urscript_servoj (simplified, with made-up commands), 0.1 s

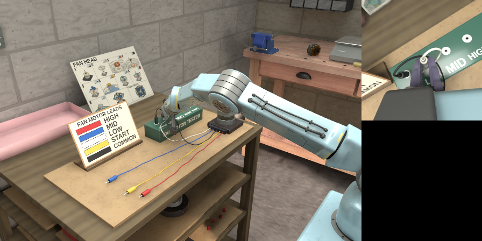R joints -13 69 -41 64 64 14 -31, 853 -116 896, 71 -30 -64, -38 -93 1, 12. Torso joints 519. Base. Camera 18 790 1484, 57 -69 -45, -77 -64 0
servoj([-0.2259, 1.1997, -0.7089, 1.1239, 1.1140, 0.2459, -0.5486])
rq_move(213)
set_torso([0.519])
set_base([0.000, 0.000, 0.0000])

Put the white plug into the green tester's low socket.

servoj([-0.2140, 1.2190, -0.6867, 1.1135, 1.1215, 0.2315, -0.5516])
rq_move(255)
set_base([0.000, 0.000, -0.0001])
